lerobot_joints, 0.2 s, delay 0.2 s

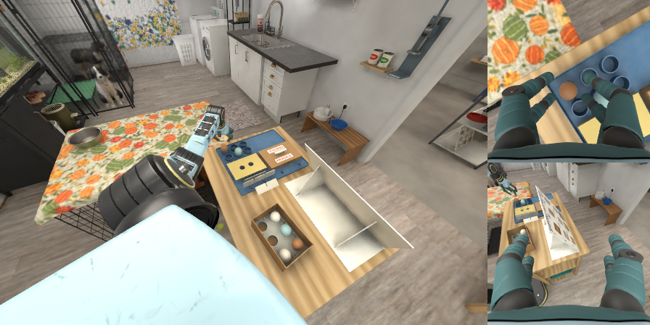R joints 12 41 23 113 -87 90 -127, 477 -285 392, 47 73 -49, 84 -55 -2, 112, tips 19 -66 131, 19 66 131, -19 66 131, -19 -66 131. L joints 20 42 23 56 24 -71 100, 454 689 111, 27 28 -92, 73 -68 1, 41, tips 18 28 131, 19 -29 131, -19 -29 131, -19 28 131. Torso joints 849. Base. Head 52 49. Camera 102 62 706, 41 52 -75, 78 -62 0
{"right_j1.pos": 11.6, "right_j2.pos": 40.9, "right_j3.pos": 22.6, "right_j4.pos": 112.9, "right_j5.pos": -87.0, "right_j6.pos": 90.2, "right_j7.pos": -127.4, "right_grip.pos": 100, "right_thumb_x.pos": 18.6, "right_thumb_y.pos": -65.9, "right_thumb_z.pos": 131.2, "right_index_x.pos": 18.6, "right_index_y.pos": 65.7, "right_index_z.pos": 131.2, "right_middle_x.pos": -18.6, "right_middle_y.pos": 65.7, "right_middle_z.pos": 131.2, "right_ring_x.pos": -18.6, "right_ring_y.pos": -65.7, "right_ring_z.pos": 131.2, "left_j1.pos": 19.6, "left_j2.pos": 42.1, "left_j3.pos": 22.9, "left_j4.pos": 55.8, "left_j5.pos": 23.5, "left_j6.pos": -70.8, "left_j7.pos": 99.8, "left_grip.pos": 37, "left_thumb_x.pos": 18.4, "left_thumb_y.pos": 28.4, "left_thumb_z.pos": 131.4, "left_index_x.pos": 18.6, "left_index_y.pos": -29.2, "left_index_z.pos": 131.3, "left_middle_x.pos": -18.6, "left_middle_y.pos": -28.5, "left_middle_z.pos": 131.1, "left_ring_x.pos": -18.6, "left_ring_y.pos": 28.2, "left_ring_z.pos": 131.2, "t1.pos": 848.6, "forward.pos": 0.0, "left.pos": 0.0, "turn_left.pos": 0.0, "pan.pos": 51.5, "tilt.pos": 48.8}

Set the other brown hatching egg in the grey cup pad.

{"right_j1.pos": 11.7, "right_j2.pos": 40.9, "right_j3.pos": 22.6, "right_j4.pos": 112.8, "right_j5.pos": -87.0, "right_j6.pos": 90.2, "right_j7.pos": -127.4, "right_grip.pos": 100, "right_thumb_x.pos": 18.6, "right_thumb_y.pos": -65.8, "right_thumb_z.pos": 131.2, "right_index_x.pos": 18.6, "right_index_y.pos": 65.7, "right_index_z.pos": 131.2, "right_middle_x.pos": -18.6, "right_middle_y.pos": 65.7, "right_middle_z.pos": 131.2, "right_ring_x.pos": -18.6, "right_ring_y.pos": -65.7, "right_ring_z.pos": 131.2, "left_j1.pos": 20.9, "left_j2.pos": 42.4, "left_j3.pos": 22.1, "left_j4.pos": 53.9, "left_j5.pos": 23.1, "left_j6.pos": -70.0, "left_j7.pos": 99.1, "left_grip.pos": 37, "left_thumb_x.pos": 18.4, "left_thumb_y.pos": 28.4, "left_thumb_z.pos": 131.4, "left_index_x.pos": 18.6, "left_index_y.pos": -29.1, "left_index_z.pos": 131.3, "left_middle_x.pos": -18.6, "left_middle_y.pos": -28.9, "left_middle_z.pos": 130.3, "left_ring_x.pos": -18.6, "left_ring_y.pos": 28.6, "left_ring_z.pos": 130.4, "t1.pos": 848.6, "forward.pos": 0.0, "left.pos": 0.0, "turn_left.pos": 0.0, "pan.pos": 51.5, "tilt.pos": 48.8}
